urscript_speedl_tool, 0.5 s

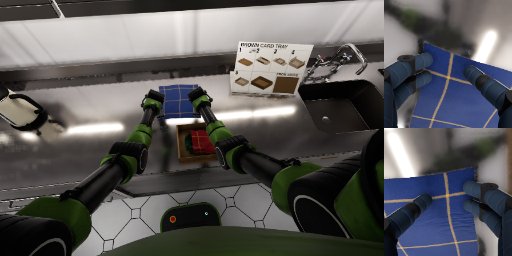R 29 870 599, 0 100 1, -4 1 -100, 36, tips 0 -27 145, 12 26 147, -12 26 147. L -194 870 580, -1 100 1, -29 -1 96, 36, tips 0 27 145, 12 -26 147, -12 -26 147. Base. Camera 900, 0 88 48, 100 0 0

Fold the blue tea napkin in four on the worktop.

speedl(in_tool([0.008, 0.001, 0.006, -0.01, 0.00, -0.01]), a=5) # right
rq_move(183) # right
set_thumb([0.000, 0.000, 0.000]) # right
set_index([0.000, 0.000, 0.000]) # right
set_middle([0.000, 0.000, 0.000]) # right
speedl(in_tool([-0.004, 0.002, 0.006, -0.01, -0.02, 0.09]), a=5) # left
rq_move(182) # left
set_thumb([0.000, 0.000, 0.000]) # left
set_index([0.000, 0.000, 0.000]) # left
set_middle([0.000, 0.000, 0.000]) # left
set_base([0.000, 0.000, 0.000])
